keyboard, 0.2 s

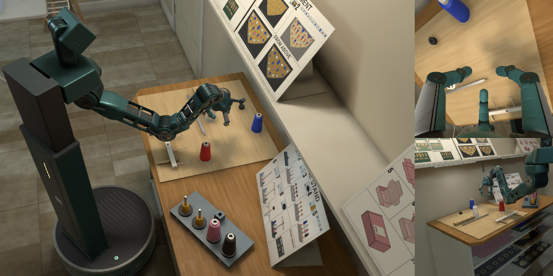R 113 1280 1293, 14 98 16, -62 21 -76, 54, tips 0 -35 153, 30 18 152, -31 18 152. Base. Camera 1440, 3 74 67, 100 -4 0

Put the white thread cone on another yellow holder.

> x1 B 0 0 5.8
